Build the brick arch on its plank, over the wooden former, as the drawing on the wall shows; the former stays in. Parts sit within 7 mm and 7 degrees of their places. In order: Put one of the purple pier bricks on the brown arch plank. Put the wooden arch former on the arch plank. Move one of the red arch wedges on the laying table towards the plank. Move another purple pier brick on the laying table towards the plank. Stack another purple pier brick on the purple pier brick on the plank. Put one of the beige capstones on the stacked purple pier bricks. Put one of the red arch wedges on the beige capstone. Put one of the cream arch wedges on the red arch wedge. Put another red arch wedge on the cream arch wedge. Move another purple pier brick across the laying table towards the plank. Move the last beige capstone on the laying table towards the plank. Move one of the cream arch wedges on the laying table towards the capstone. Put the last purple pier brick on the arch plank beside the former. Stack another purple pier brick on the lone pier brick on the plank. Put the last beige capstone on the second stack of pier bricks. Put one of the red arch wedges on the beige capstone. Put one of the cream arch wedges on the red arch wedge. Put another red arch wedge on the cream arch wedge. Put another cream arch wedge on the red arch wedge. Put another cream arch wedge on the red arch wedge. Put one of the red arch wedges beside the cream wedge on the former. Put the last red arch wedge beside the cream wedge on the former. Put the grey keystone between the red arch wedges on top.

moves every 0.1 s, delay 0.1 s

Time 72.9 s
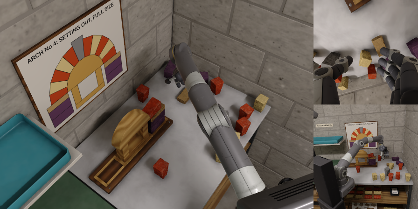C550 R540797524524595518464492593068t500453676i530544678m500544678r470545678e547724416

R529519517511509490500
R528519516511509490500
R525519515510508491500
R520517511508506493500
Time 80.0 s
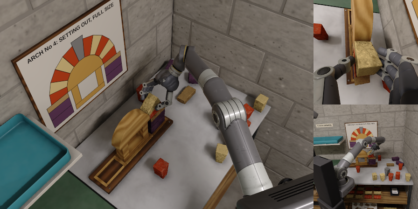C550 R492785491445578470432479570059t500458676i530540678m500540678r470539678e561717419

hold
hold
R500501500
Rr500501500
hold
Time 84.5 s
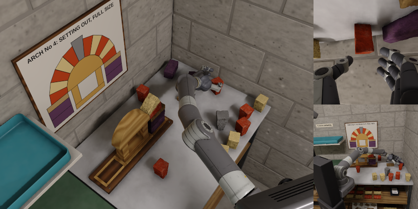C550 R577815554563549559436490576067t500454675i530544678m500544678r470544678e538751419

R512530507501499500500
R511525506t500504500i500496500m500496500r500496500
R508518504500499500500t500512500i500488500m500488500r500488500
R506513503i500488500
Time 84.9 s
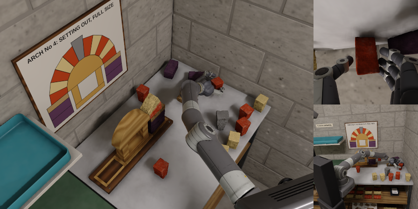C550 R582827556563549560436489576059t500457676i530540678m500540678r470540678e543759422

R502506501t500507500i500494500m500494500r500494500
Rt500504500i500499500m500499500r500499500
R500501500t500512497i500495499m500495499r500495499
Rt500520494i500490497m500490497r500490497
Rt500520494m500489497r500489497
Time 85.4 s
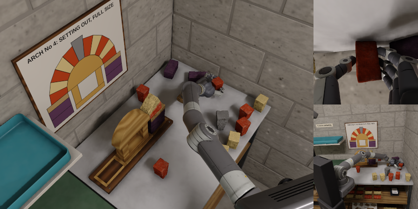C550 R582828557563549561435489576048t500464675i530535678m500535678r470535678e543761422

R501500500t500521494i500487497m500487497r500487497
R501493500t500521494
R500484499
R496472497499499501500i500488498
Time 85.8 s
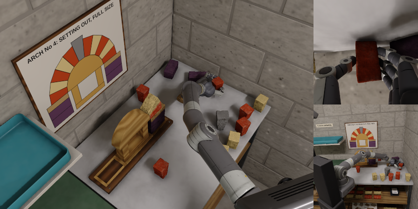C550 R582826557563549560436490576047t500464675i530534678m500535678r470535677e543758422

R491465493497499503500
R487467491496498504500
R487474490496498503500
R491485493
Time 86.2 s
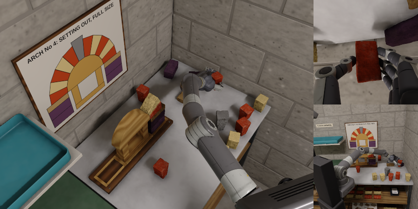C550 R577812553558555559434490574047t500464675i530534678m500535678r470535677e540743418

R496494497499501501500
hold
R501499500500500500500
hold
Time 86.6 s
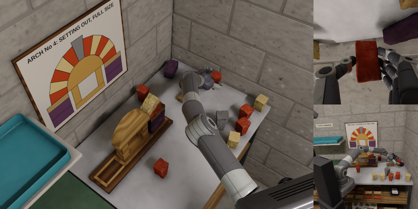C550 R577812553559556559434491575047t500464675i530534678m500535678r470535677e540742418

hold
hold
R500499500
R500498500
R500498501
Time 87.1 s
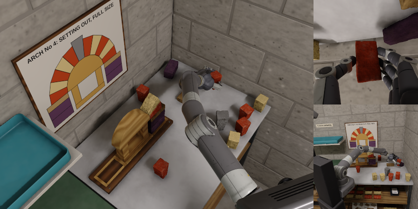C550 R577811553559556559434491575047t500464675i530534678m500535678r470535677e540742418

hold
hold
R500499499
hold
R495495496499500501500
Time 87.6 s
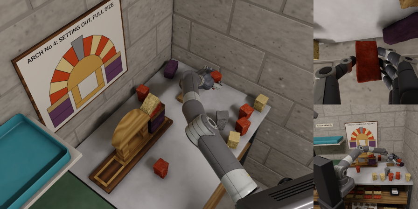C550 R577811553559556559434491575047t500464675i530534678m500535678r470535677e540742418

R486487489498499502500
R476478481497498504500
R469472476495498505500
R466470474493498506500
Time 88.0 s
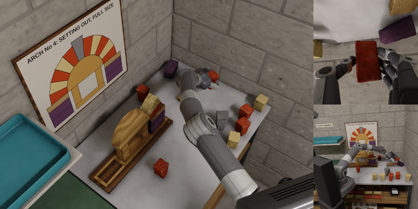C550 R567803546554562557433491573047t500464675i530534678m500535678r470535677e537731412

R464470473493497507500
R464468472493497507500
R463467471493497507500
R464469472493497507500
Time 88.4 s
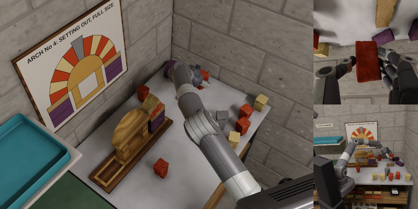C550 R549789532543573553429491570047t500464675i530534678m500534678r470535677e537714403

R463469473493497507500
R464468472492497508500
R463468472492496508500
R464469472493496508500
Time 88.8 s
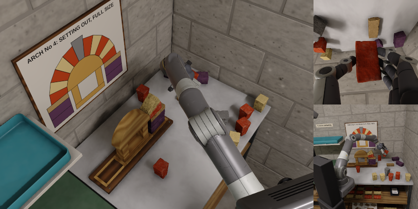C550 R532776520531583546426490567047t500464675i530534678m500534678r470535677e539703395

R463470472493496508500
R463470472493496508500
R463471471493496508500
R462474470493496508500
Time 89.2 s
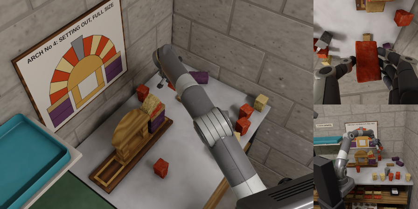C550 R518765509520589540424488564047t500464675i530534678m500534678r470535677e542695389

R460476469494496508500
R460483469494495508500
R460493467493495509500e498494489
R462503469494496508500e497495490
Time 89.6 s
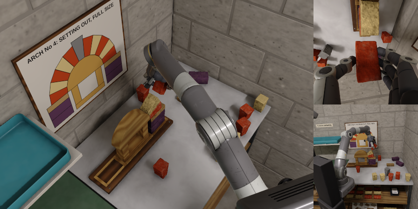C550 R497759493504595532421483559047t500464675i530534678m500534678r470535677e542691384

R466513472495496507500e498496492
R475519478496496506500
R486521486497498504500
R494515494
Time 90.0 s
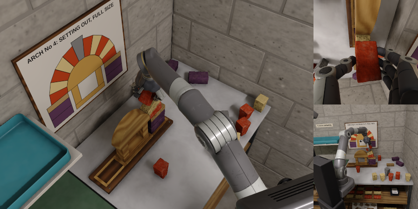C550 R488768484496596527420481557047t500464675i530534678m500534678r470535677e541690381

R498506498
hold
hold
hold
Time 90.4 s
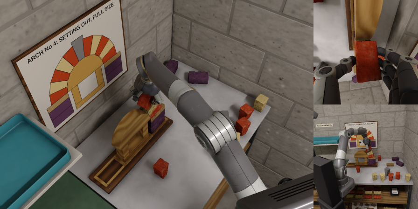C550 R487768484496596527420481557047t500464675i530534678m500534678r470535677e541690381

R500505500
R500512499
R500513498
R499509498
